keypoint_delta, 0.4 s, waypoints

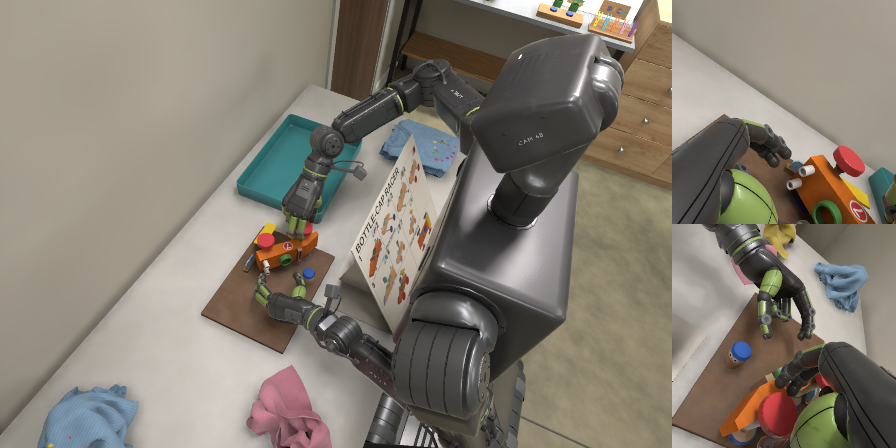R 13 842 651, 1 100 0, -48 0 -88, 48, tips 15 15 125, 24 78 125, 6 79 125, -10 40 66, -22 39 60. L -39 878 520, -20 36 91, 98 1 21, 62, tips 14 -9 124, 24 -85 125, 6 -85 125, -10 -40 66, -22 -39 59. Base. Camera 963, 8 78 62, 99 -11 0

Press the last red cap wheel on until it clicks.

R500500500492500486508500515t500508500i500491500m500491500r500500500l501500499 L500500500504500501496500499t500500500i500500500m500500500r500500499l500500499 B500500500
